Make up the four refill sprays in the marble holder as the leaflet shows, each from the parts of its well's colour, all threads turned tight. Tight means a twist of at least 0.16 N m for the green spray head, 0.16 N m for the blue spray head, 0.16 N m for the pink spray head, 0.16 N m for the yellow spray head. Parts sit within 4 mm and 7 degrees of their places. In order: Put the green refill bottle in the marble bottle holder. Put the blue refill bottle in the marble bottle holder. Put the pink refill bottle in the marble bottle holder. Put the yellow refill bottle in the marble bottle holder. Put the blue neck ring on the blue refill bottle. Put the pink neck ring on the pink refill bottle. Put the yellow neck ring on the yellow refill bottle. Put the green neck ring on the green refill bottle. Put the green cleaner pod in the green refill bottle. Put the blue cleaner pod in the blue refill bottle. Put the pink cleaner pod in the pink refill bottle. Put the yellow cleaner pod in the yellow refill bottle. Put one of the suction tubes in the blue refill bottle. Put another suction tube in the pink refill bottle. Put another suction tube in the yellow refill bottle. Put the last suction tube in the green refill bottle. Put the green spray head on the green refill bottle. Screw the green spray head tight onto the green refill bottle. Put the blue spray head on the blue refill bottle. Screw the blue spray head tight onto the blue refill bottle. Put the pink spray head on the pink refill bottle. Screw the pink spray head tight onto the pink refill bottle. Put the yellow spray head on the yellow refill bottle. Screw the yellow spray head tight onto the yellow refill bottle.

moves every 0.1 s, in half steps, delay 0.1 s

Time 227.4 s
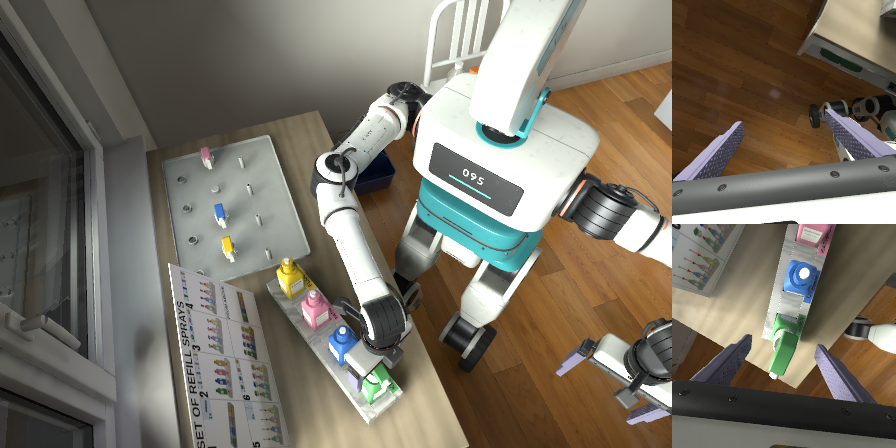C556 R519740317500600500564500577100e499673389 L624732301500600500424500564128e692687326

R500500500500392500500
R500500500500392500500
R500500500500390500500
R500500500500390500500
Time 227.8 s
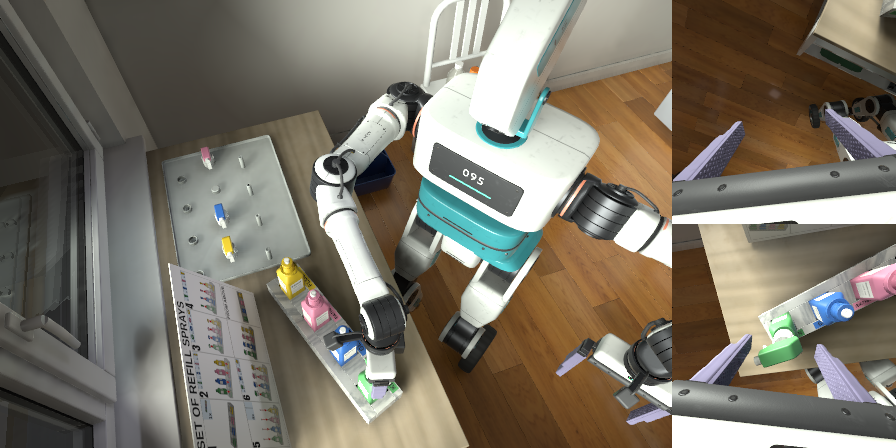C556 R519740317500600500476500597100e499675389 L624732301500600500424500564128e692687326

R500500500500392500500
R500500500500392500500
R500500500501390502500e504494499
R500502500501390502500
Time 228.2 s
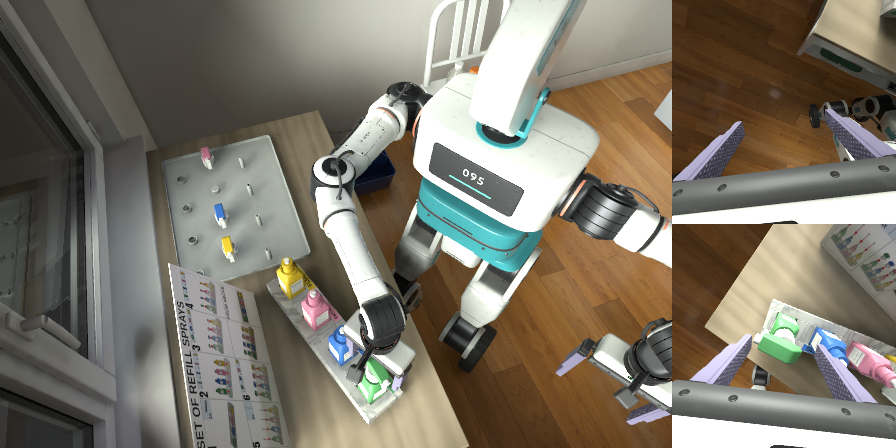C556 R519740317500600500417500556100e499675389 L624732301500600500424500564128e692687326

R502500499500398500500
R500500500500438500500
R500500500500480500500
R500500500
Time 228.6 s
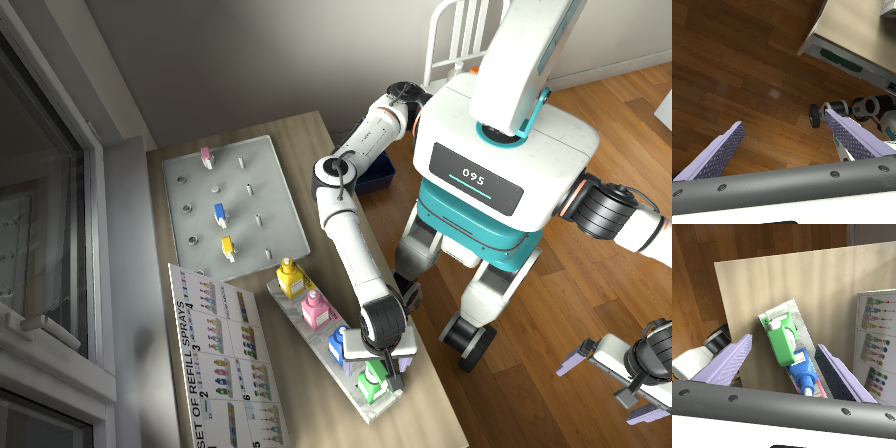C556 R519740317500600500400500491100e499675389 L624732301500600500424500564128e692686326

hold
R500500500500500500460
R500500500500500500460
R500500500500500500460
hold
R500500500500500500460
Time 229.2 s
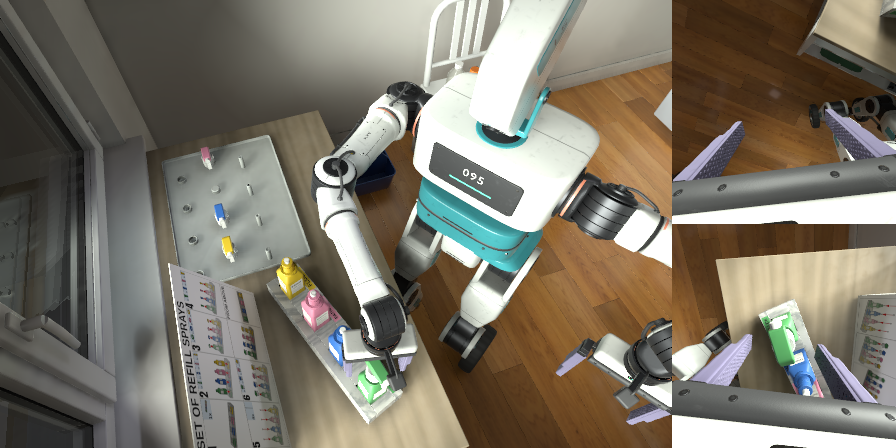C556 R519740317500600500401500489095e499675389 L624732301500600500424500564128e692686326

R500500500500500500460
R500500500500500500460
R500500500500500500460
R500500500500500500460
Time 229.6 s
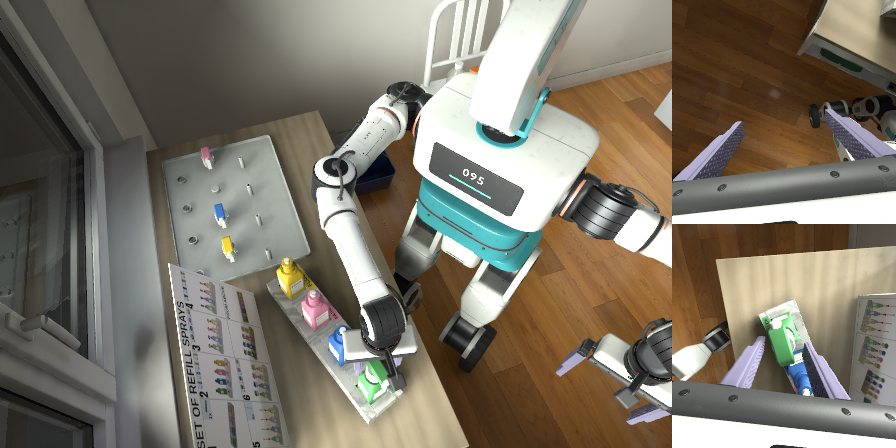C556 R519740317500600500401500489055e499675389 L624732301500600500424500564128e692686326

R500500500500500500466
hold
hold
hold
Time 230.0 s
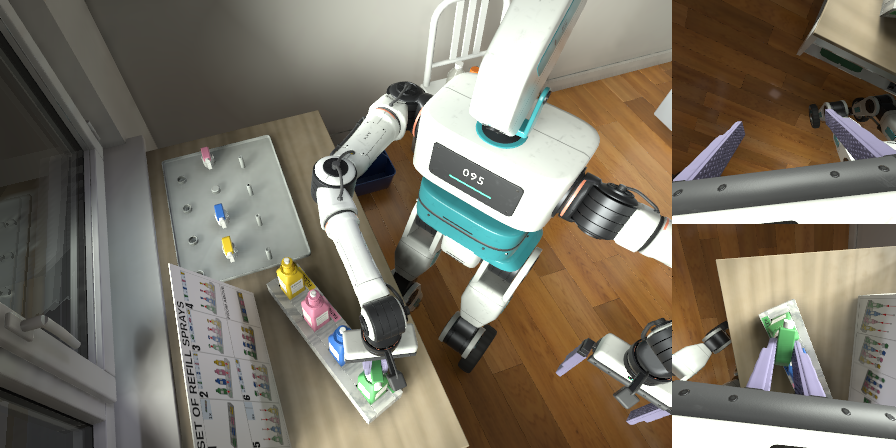C556 R520740317500600500401500489024e499675389 L624732301500600500424500564128e692686326

hold
R500500500500508500500
R500500500500546500500
R498500501500588500500
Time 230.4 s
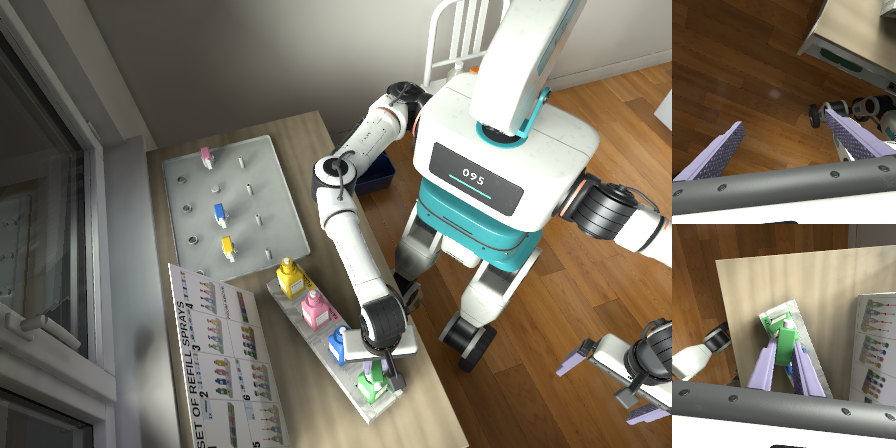C556 R520740317500600500400500492023e499675389 L624732301500600500424500564128e692686326

R498500501500606500500
R498500501500610500500
R500500500500610500500
R500500500500608500500
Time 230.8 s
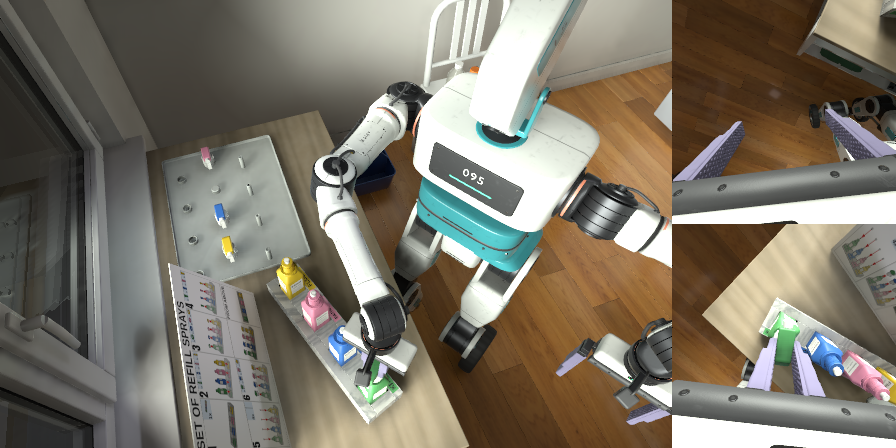C556 R519740317500600500428500569023e499674389 L624732301500600500424500564128e692686326

R500500500500608500500
R500500500500610500500
R500500500500610500500
R500500500500610500500
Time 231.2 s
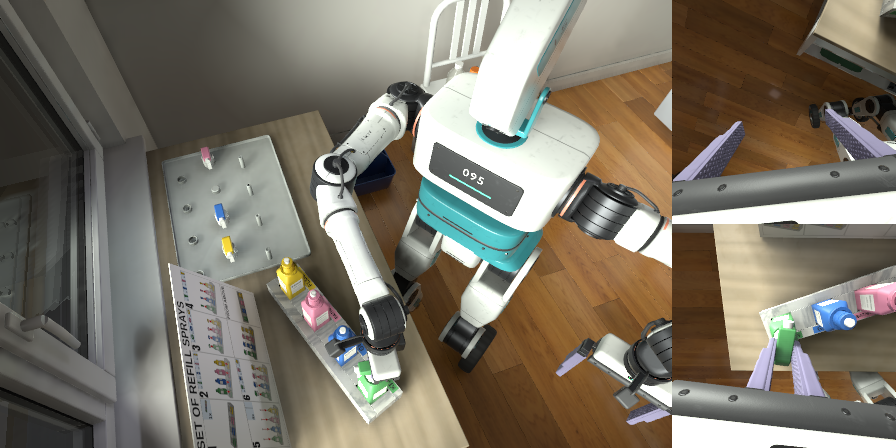C556 R519740317500600500492500600023e499674389 L624732301500600500424500564128e692686326

R500500500500610500500
R500500500500608500500
R500500500500608500500
R500500500500610500500
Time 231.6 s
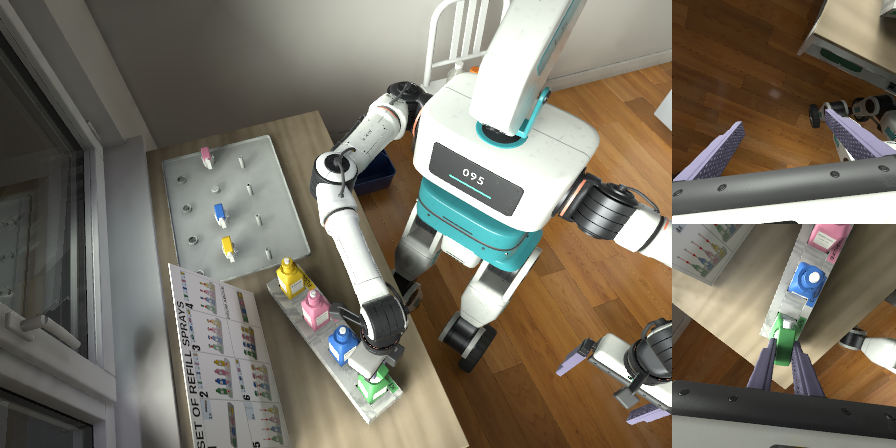C556 R519740317500600500576500565023e499672389 L624732301500600500424500564128e692686326

R499500498500610500500
R499500498500610500500
R500500497500610500500e507486496
R502500499500610500500
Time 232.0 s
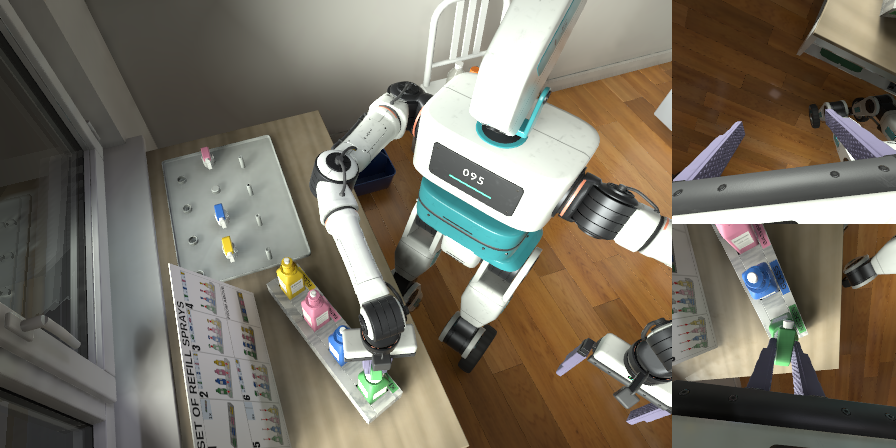C556 R519741317500600500600500497023e499672389 L624732301500600500424500564128e692686326

R500500500500610500500
R499500498500608500500
R499500498500608500500
R499500498500610500500
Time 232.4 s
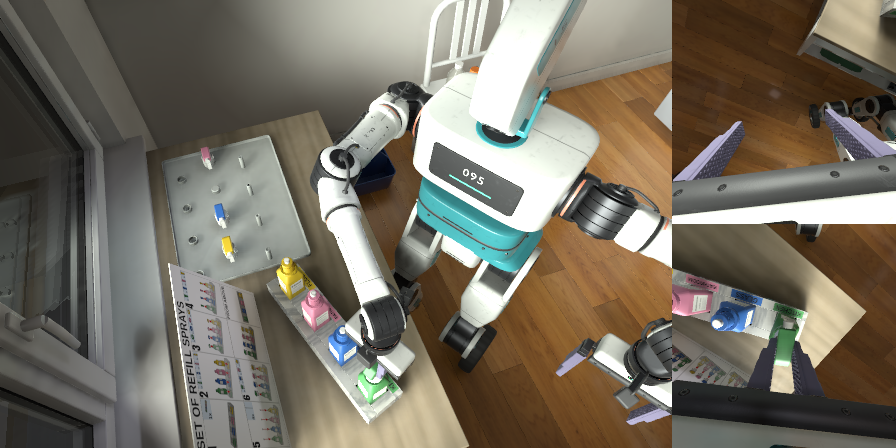C556 R520741317500600500565500424023e500669389 L624732301500600500424500564128e692686326

R499500498500610500500
R500500500501610502500
R500500500500610500500
R500500500498610501500
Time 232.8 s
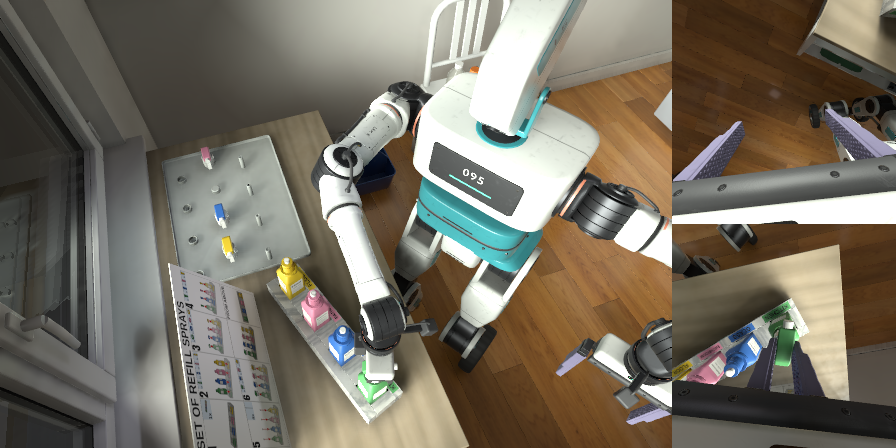C556 R520741317500600500487500401023e501667389 L624732301500600500424500564128e692686326

R500500500500608500500
R499500498500600500500
R500500500500564500500
R500500500
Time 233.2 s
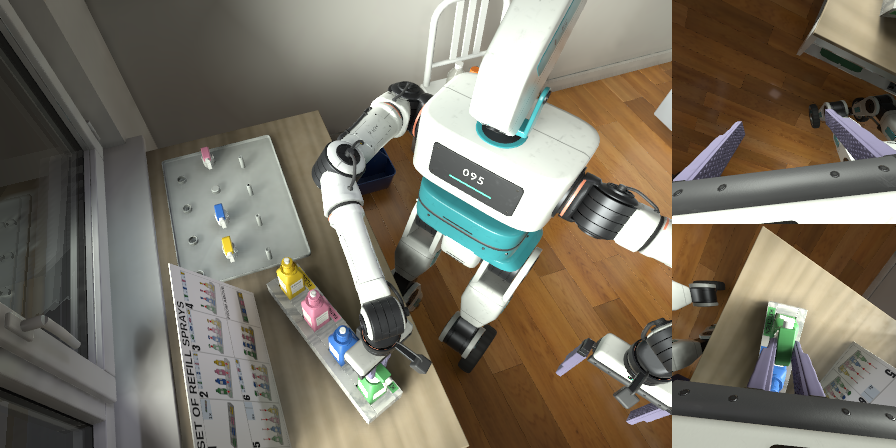C556 R519741317500600500416500446023e502665389 L624732301500600500424500564128e692686326

hold
hold
R500500500500500500540
R500500500500500500540
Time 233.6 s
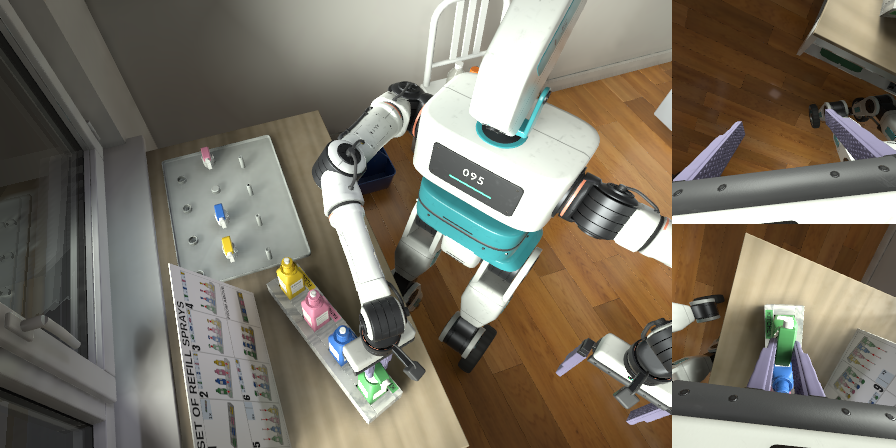C556 R519741317500600500414500449023e502665389 L624732301500600500424500564128e692686326

R500500500500500500540
R500500500500500500540
R500500500500500500540
R500500500500500500537
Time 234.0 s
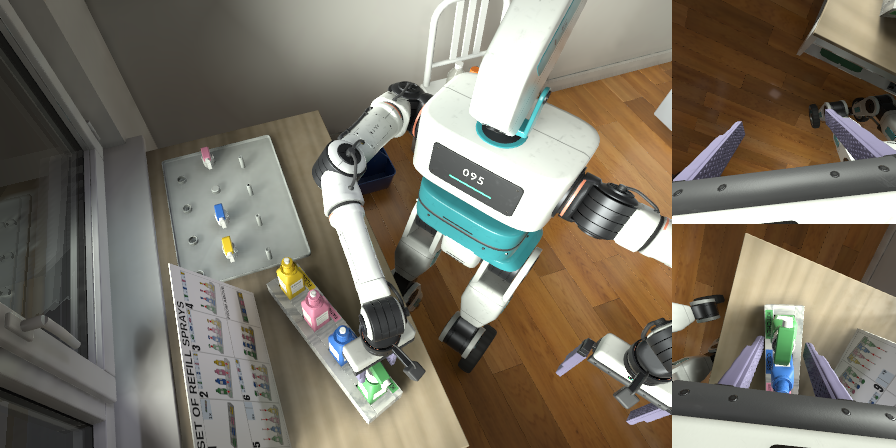C556 R519741317500600500414500449063e502665389 L624732301500600500424500564128e692686326

hold
hold
hold
hold
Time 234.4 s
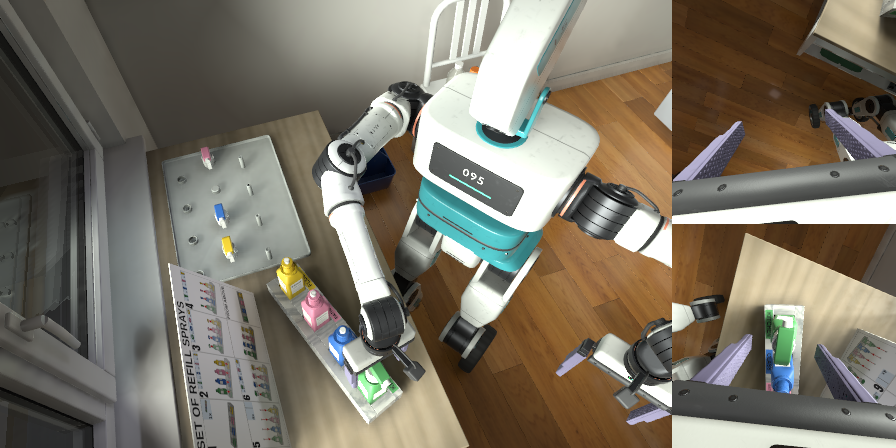C556 R519741317500600500414500449100e502665389 L624732301500600500424500564128e692686326

R500500500500474500500
R500500500500430500500
R500500500500402500500
R500500500500392500500
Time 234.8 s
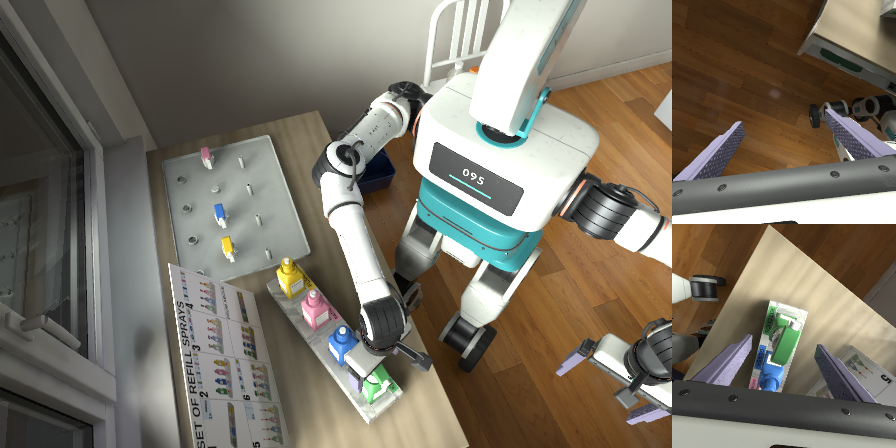C556 R520741317500600500445501417100e502666389 L624732301500600500424500564128e692686326

R500500500498390501500
R500500500498390501500
R500500500500392500500
R500500500500392500500
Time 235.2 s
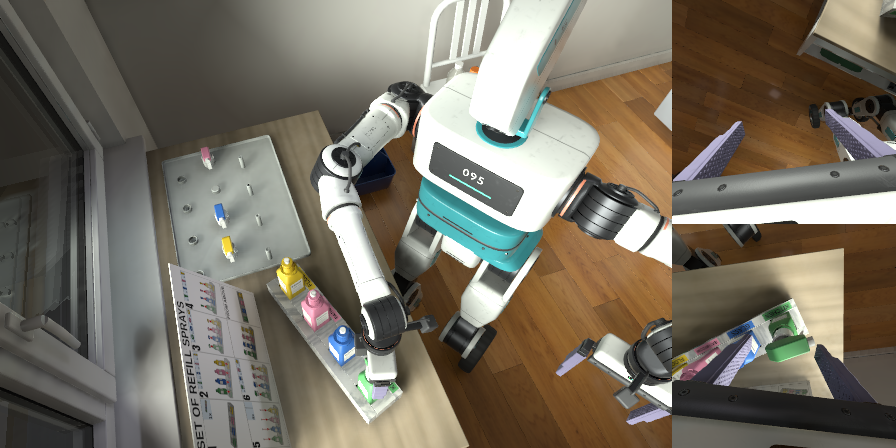C556 R519741317500600500515500401100e501668389 L624732301500600500424500564128e692686326

R500502500500390500500
R500502500500390500500
R500500500500392500500
R500498500500392500500
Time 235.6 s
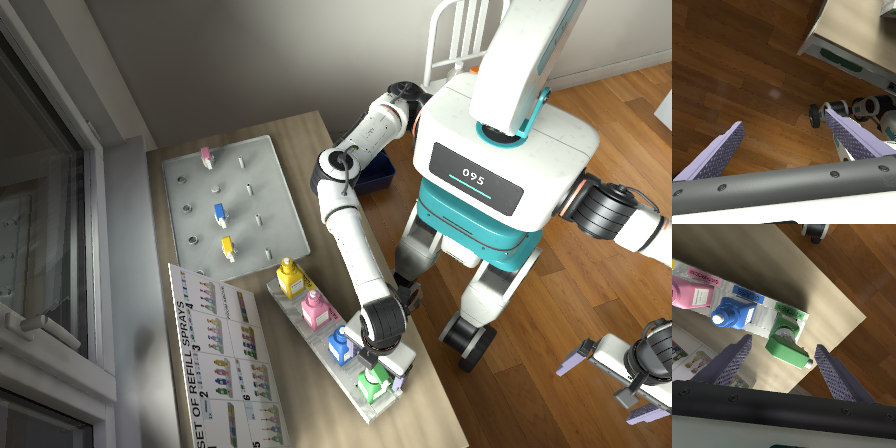C556 R520741317500600500583500445100e500670389 L624732301500600500424500564128e692686326

R500500500500390500500
R500500500500390500500
R500500500500392500500
R500500500500392500500
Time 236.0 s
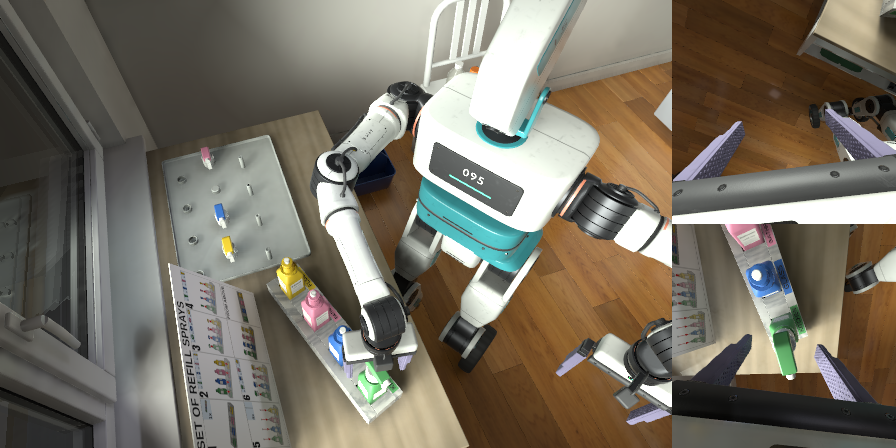C556 R520741317500600500597500525100e500672389 L624732301500600500424500564128e692686326

R500500500500390500500
R500500500500390500500
R500500500500392500500
R500502500500392500500e500500500
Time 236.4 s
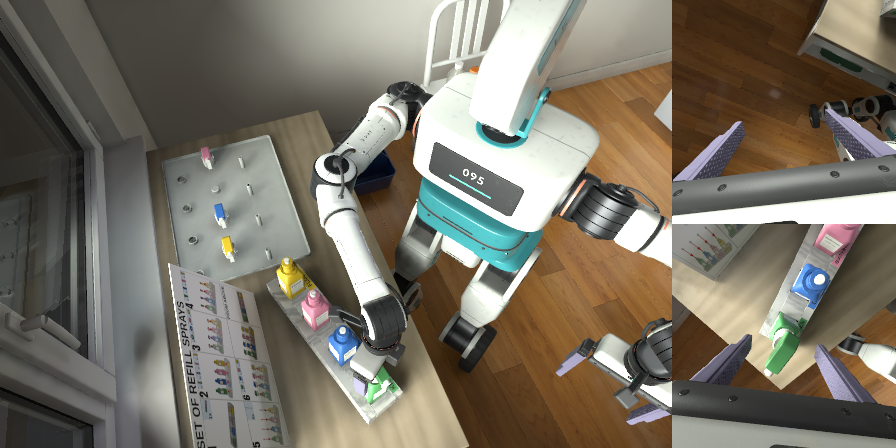C556 R519741317500600500537500593100e499674389 L624732301500600500424500564128e692686326

R500502500500390500500
R500500500500390500500
R500500500500392500500
R500500500500392500500
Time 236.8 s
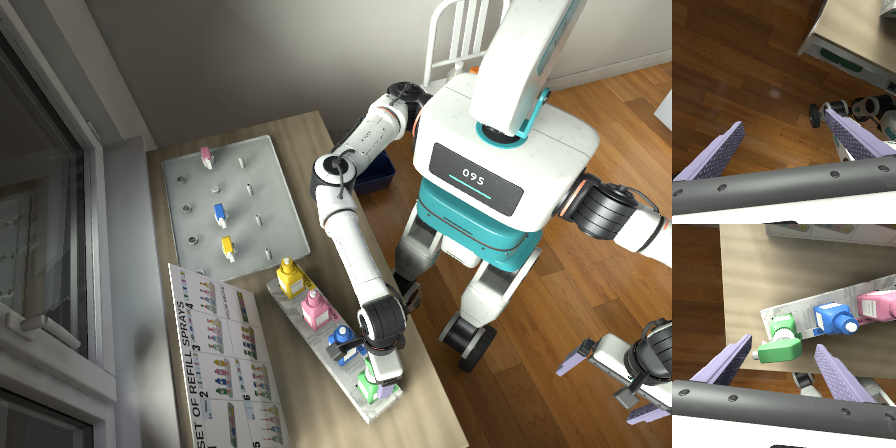C556 R519741317500600500466500594100e499674389 L624732301500600500424500564128e692687326

R500500500501390502500
R500500500501390502500
R500500500500392500500
R500500500500392500500
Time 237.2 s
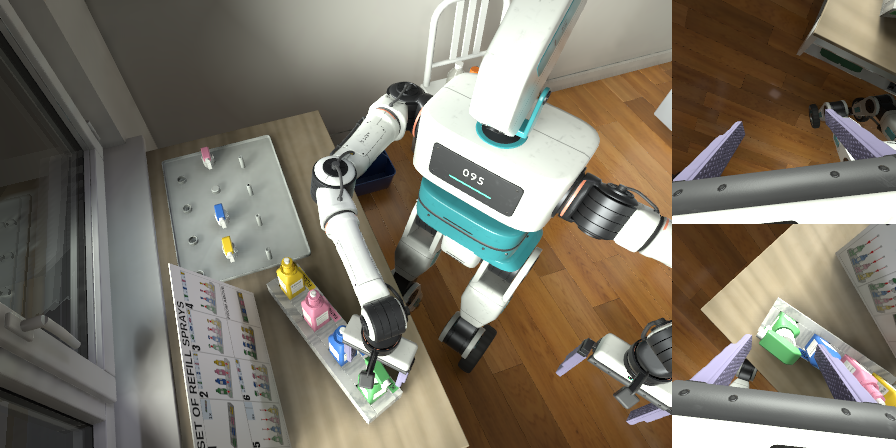C556 R520741317500600500407500537100e499675389 L624732301500600500424500564128e692687326

R500500500500416500500
R500500500500460500500
R500500500
hold
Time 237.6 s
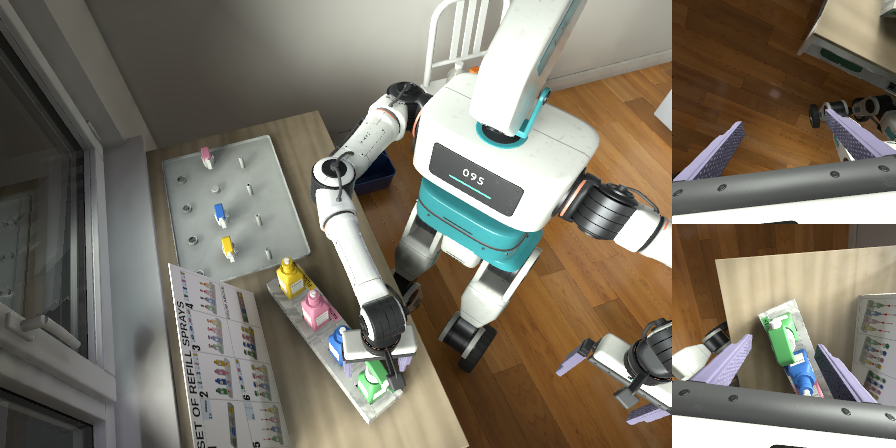C556 R519741317500600500401500489100e499676389 L624732301500600500424500564128e692687326

hold
R500500500500500500460
R500500500500500500460
R500500500500500500460
hold
R500500500500500500460
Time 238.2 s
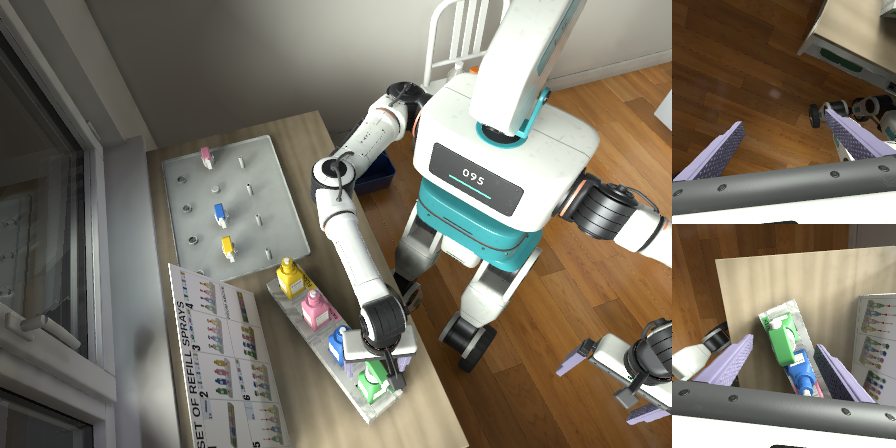C556 R519741317500600500401500489086e499676389 L624732301500600500424500564128e692687326

R500500500500500500460
R500500500500500500460
R500500500500500500460
R500500500500500500461
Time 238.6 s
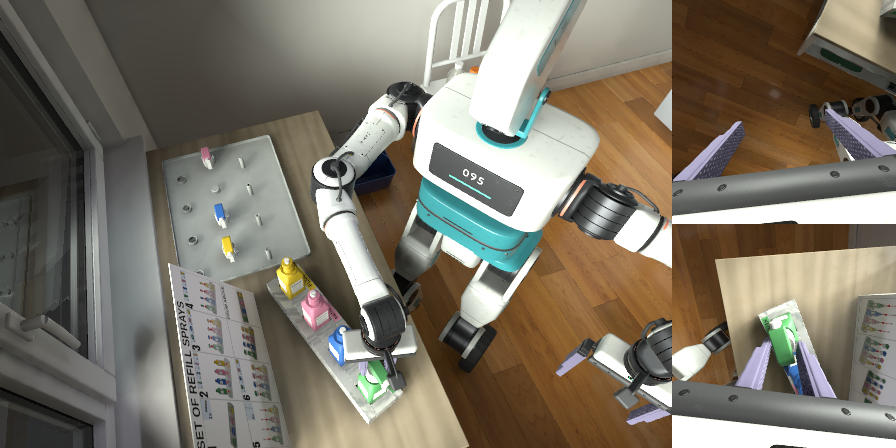C556 R520741317500600500401500489030e499676389 L624732301500600500424500564128e692687326

hold
hold
hold
R500500500500524500500
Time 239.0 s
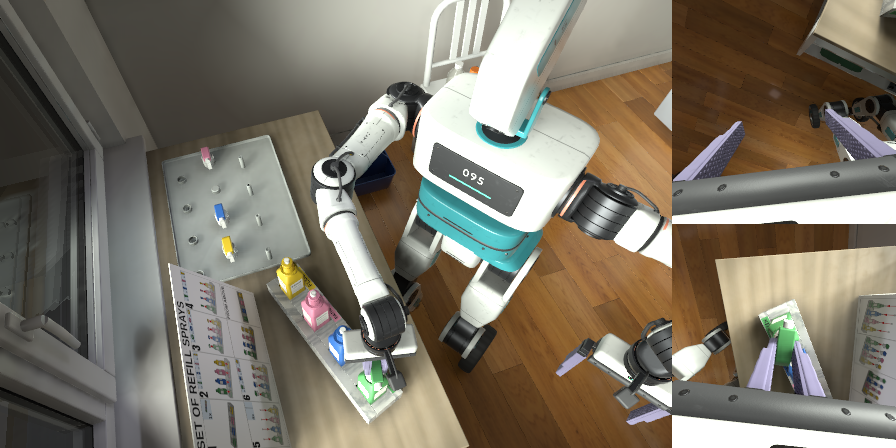C556 R520741317500600500401500489023e499676389 L624732301500600500424500564128e692687326

R500500500500564500500
R500500500500592500500
R500500500500600500500
R500500500500600500500
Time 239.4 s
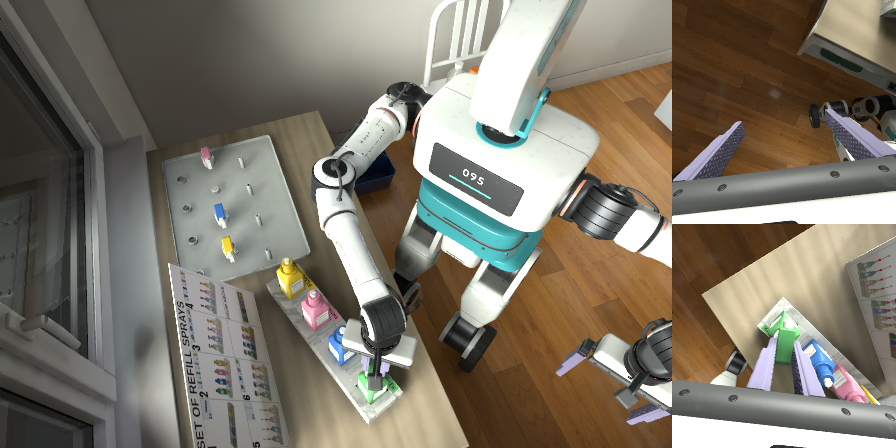C556 R519741317500600500408500540023e499676389 L624732301500600500424500564128e692687326

R500500500500602500500
R500500500500602500500
R500500500500602500500
R500500500500602500500e501488502
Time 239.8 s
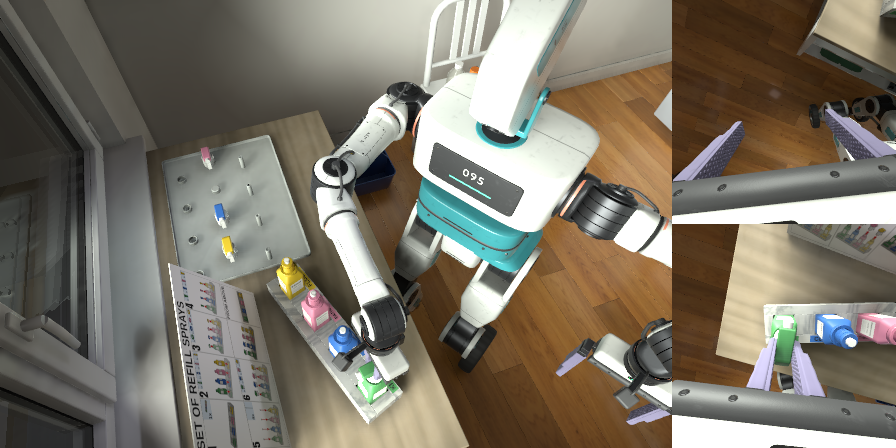C556 R519741317500600500462500593023e499675389 L624732301500600500424500564128e692687326

R500500500500600500500
R500500500500600500500
R500500500500602500500
R500500500500596500500
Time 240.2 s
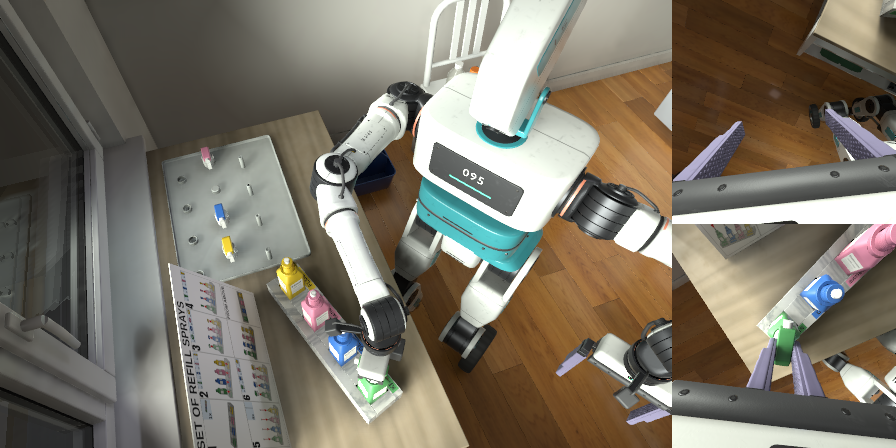C556 R519741317500600500547500588023e499673389 L624732301500600500424500564128e692686326

R500500500500584500500
R502500499500566500500
R500500500500548500500
R500500500500530500500
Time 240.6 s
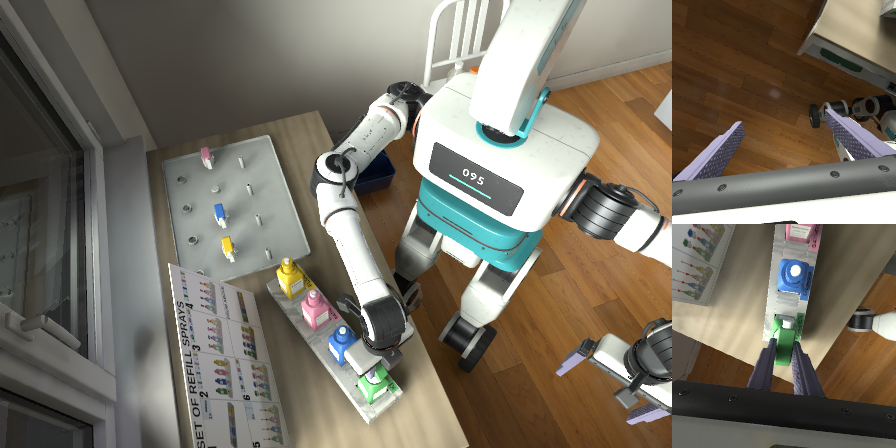C556 R520741317500600500582500558023e499673389 L624732301500600500424500564128e692686326

hold
hold
R499500498500492500500
R499500498500480500500
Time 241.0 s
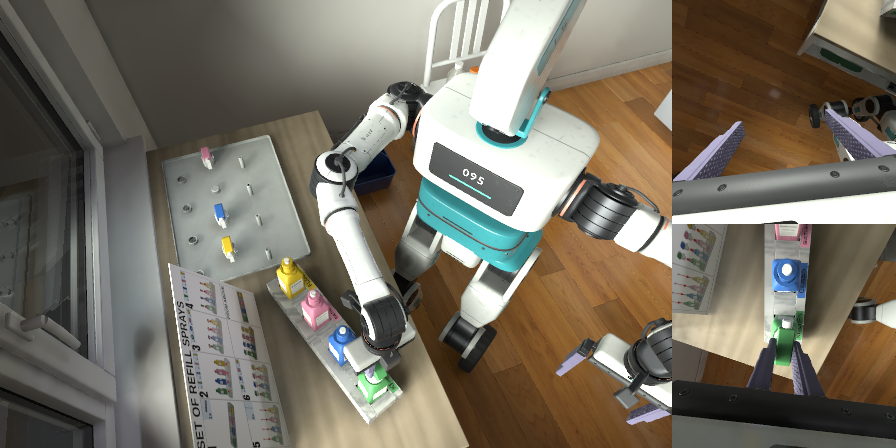C556 R519741317500600500584500554023e499672389 L624732301500600500424500564128e692686326

R500500500500482500500
hold
hold
hold
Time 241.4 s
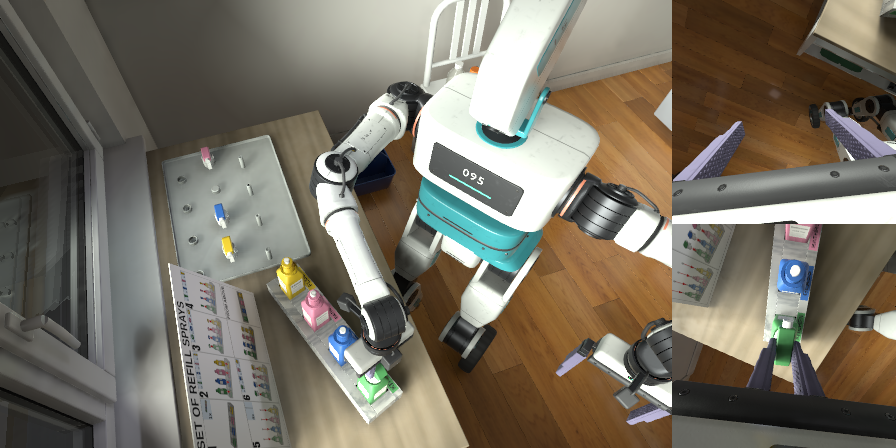C556 R519741317500600500580500560023e499673389 L624732301500600500424500564128e692686326

R502500499500500500521
hold
hold
hold
hold
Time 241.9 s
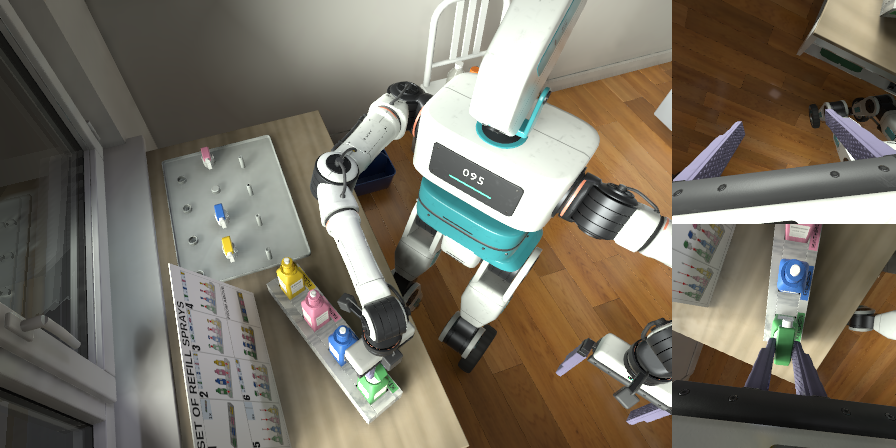C556 R520741317499600500580500560037e500673389 L624732301500600500424500564128e692686326

hold
R498486501
R498460501
R489440512500508500500
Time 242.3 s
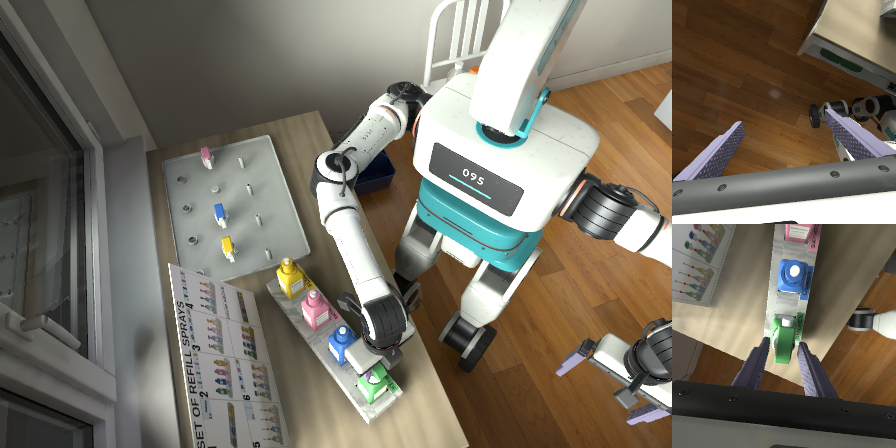C556 R519739317500600500580500560044e499672389 L624732301500600500424500564128e692686326

R473434533500524500500
R455452553500542500500
R439484571502554499500
R433508579502560499500
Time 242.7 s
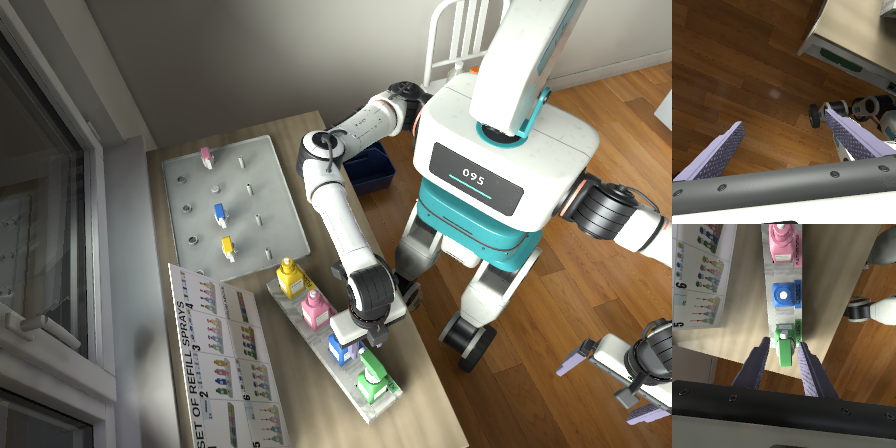C556 R512727325499600499592501540044e493665396 L624732301500600500424500564128e692686326

R431514580502562499500
R431514580502562499500e441492580
R431514580502562499500
R431514580503562500500
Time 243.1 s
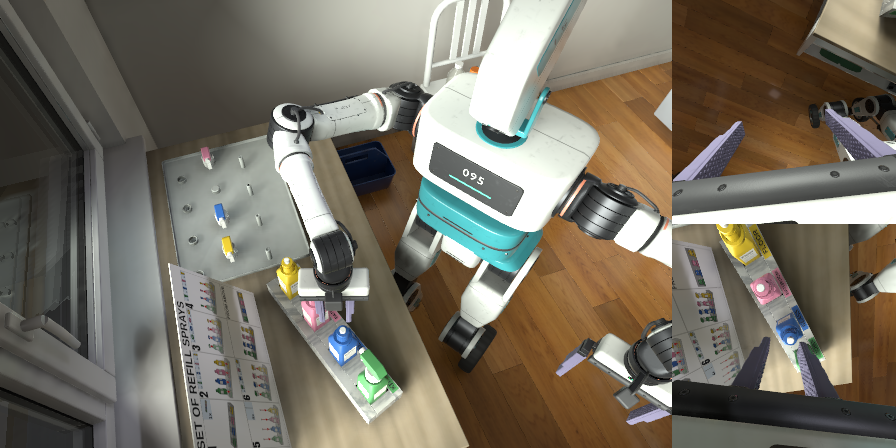C556 R497730343500600499600500494044e478663413 L624732301500600500424500564128e692686326

R431514580503562500500
R431514580500562500500
R431512580500560500500
R431512580503560500500
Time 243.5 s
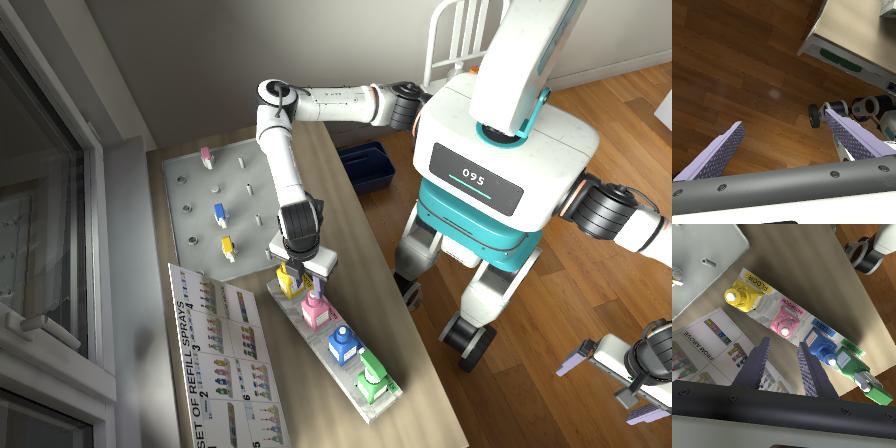C556 R480734363500600499583499444044e467665438 L624732301500600500424500564128e692686326

R431514580503562500500
R431514580502562499500e491506583
R431514580500562500500
R433514579501560502500
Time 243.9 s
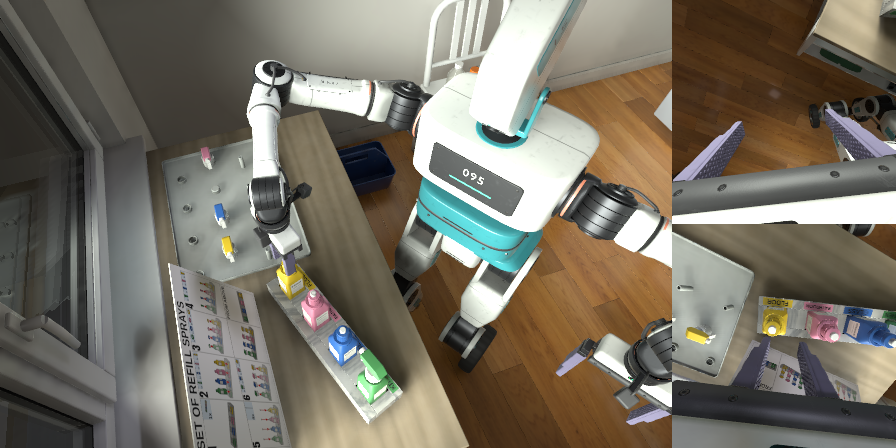C556 R467736379500600499553499415044e465666452 L624732301500600500424500564128e692686326

R433514579503560500500
R433512579502562499500
R431514580501562502500
R431514580501560502500
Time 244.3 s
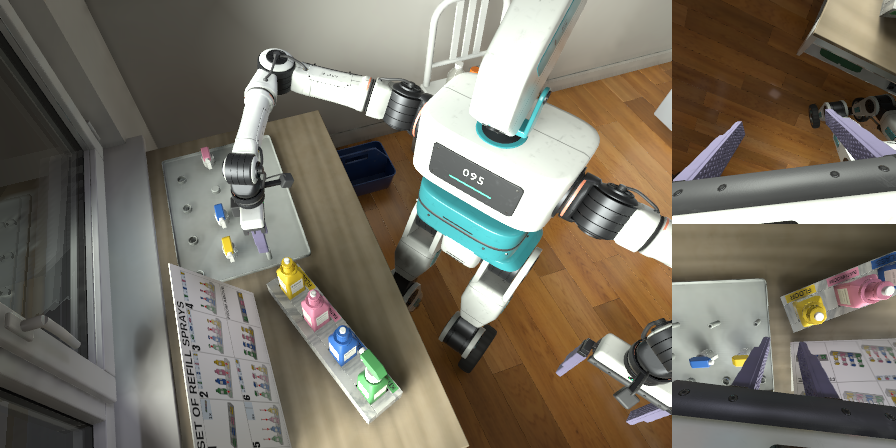C556 R452739397500600500508499400044e465671469 L624732301500600500424500564128e692686326

R431512580501560502500
R431514580500562500500
R431514580500562500500
R431514580503560500500
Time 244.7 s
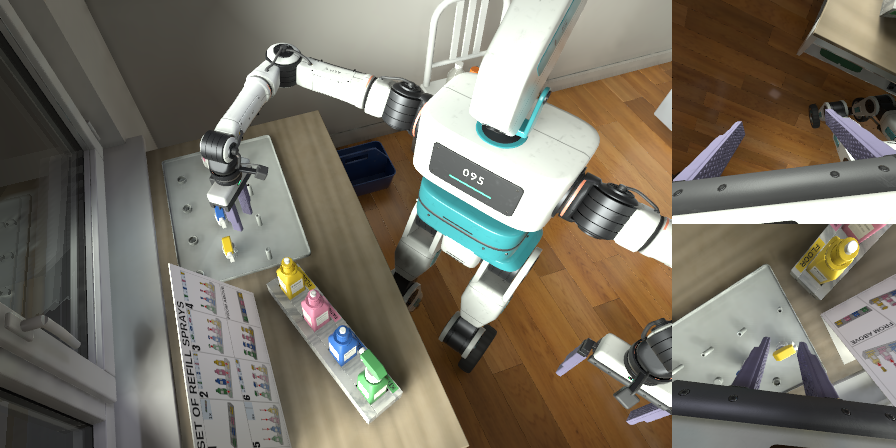C556 R437742415500600499461499408044e468676482 L624732301500600500424500564128e692686326

R430512579503560500500
R433514579501560502500
R433518579501560502500e511504519
R436528574501556502500
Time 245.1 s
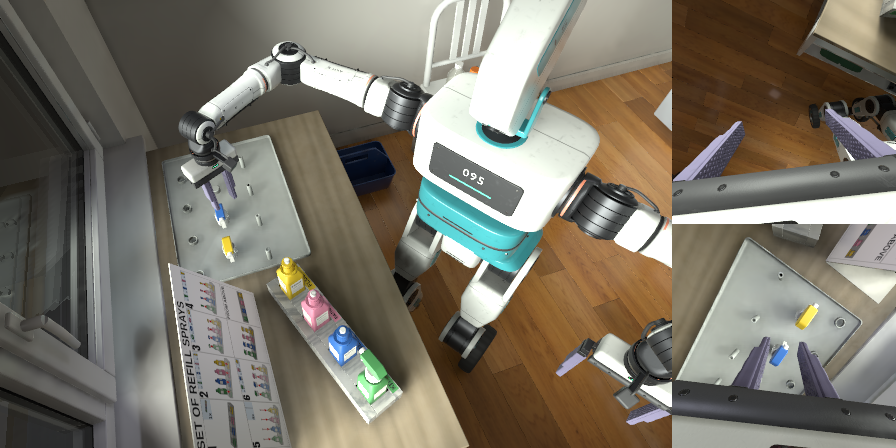C556 R420746435501600500420500440044e471680490 L624732301500600500424500564128e692686326

R443544563501550502500
R458564550501538502500
R473576530501524502500
R484572516500512503500
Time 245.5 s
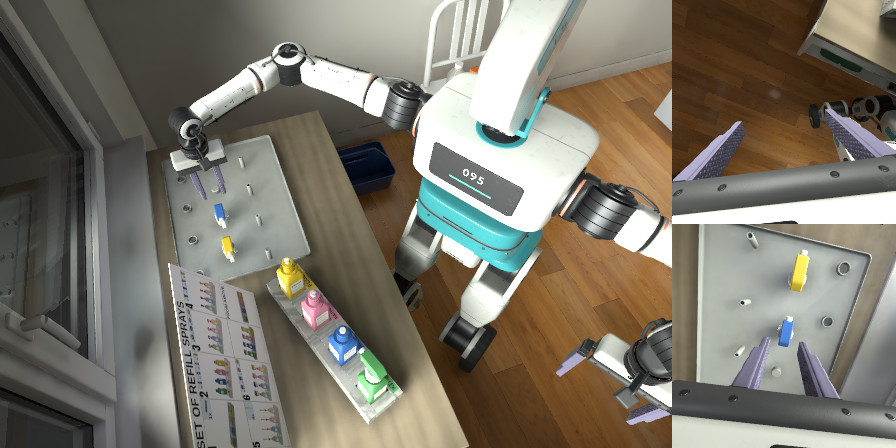C556 R411759446501600500406501466044e471682489 L624732301500600500424500564128e692686326

R494556505500504503500
R500536503
R500514500500500500500
hold
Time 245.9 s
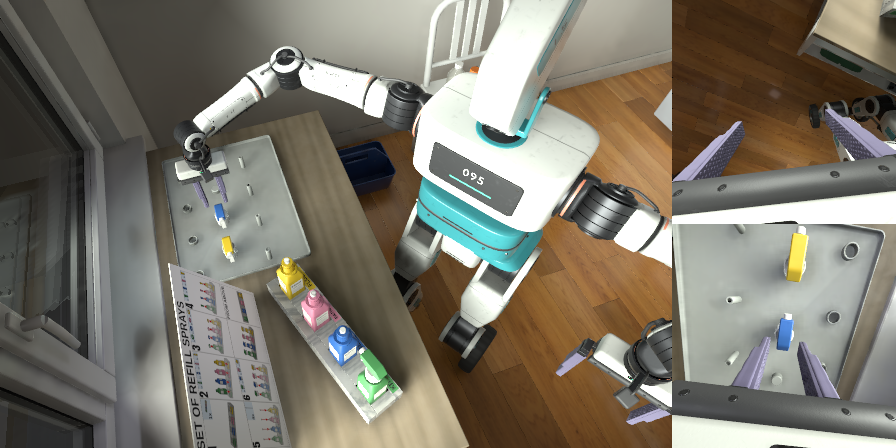C556 R410768447500600500405500468044e471683489 L624732301500600500424500564128e692686326

hold
hold
R500522497
R500542497
R500548500
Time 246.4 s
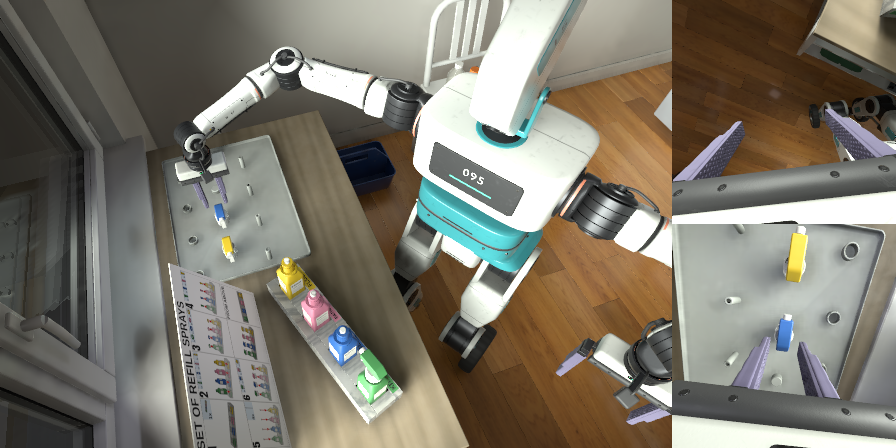C556 R410769447500600500405500468044e470683488 L624732301500600500424500564128e692686326

R500544500
R500534500498500501500
R500524500
hold
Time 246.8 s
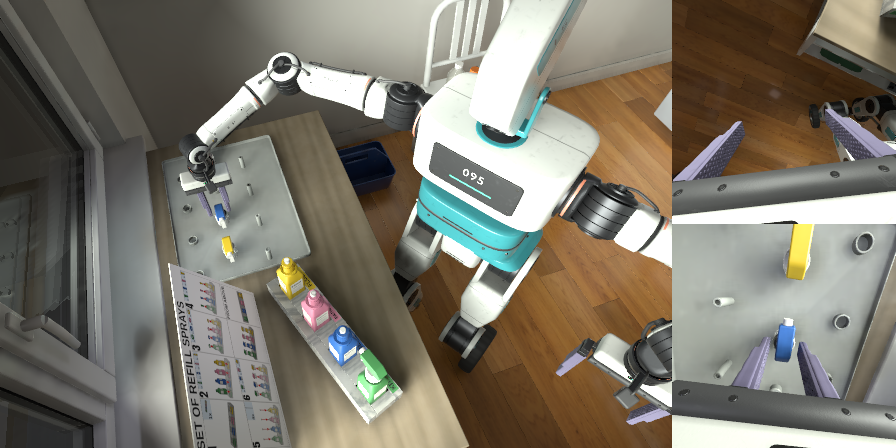C556 R410779447500600500405500468044e469686485 L624732301500600500424500564128e692686326

hold
R500500500
hold
R500500500500500500460
R500500500500500500460
R500500500500500500460
